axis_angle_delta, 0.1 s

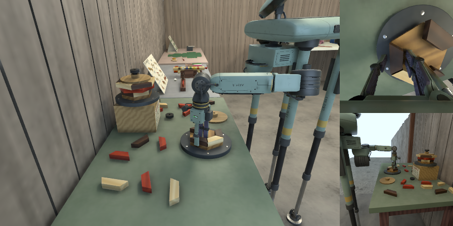R 630 202 58, 0 0 -100, -76 -65 0, 47. Base. Camera 943 905 531, -23 -88 -42, -96 27 -4

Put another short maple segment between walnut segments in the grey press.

position: 0.0 0.0 0.0; gripper: 4.9
base: 0.0 0.0 0.0
